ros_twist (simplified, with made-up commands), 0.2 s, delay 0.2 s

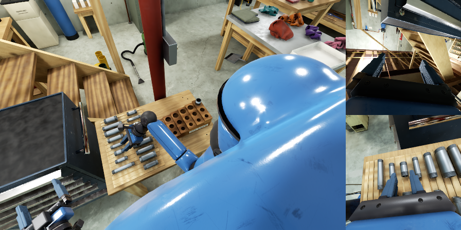R 462 -49 892, 21 67 -72, 96 -29 0, 34. L 398 244 1079, 99 9 -5, -9 100 0, 94. Base. Head -42 56. Camera 83 -47 1611, 41 -37 -83, -67 -75 0

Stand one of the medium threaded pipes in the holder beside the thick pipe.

right_twist: {linear: {x: 0.000, y: 0.000, z: 0.000}, angular: {x: 0.00, y: 0.00, z: 0.00}}
right_gripper: {position: 0.034}
left_twist: {linear: {x: 0.000, y: 0.000, z: 0.000}, angular: {x: 0.00, y: 0.00, z: 0.00}}
left_gripper: {position: 0.094}
cmd_vel: {linear: {x: 0.000, y: 0.000}, angular: {z: 0.00}}
head: {pan: 0.00, tilt: 0.00}
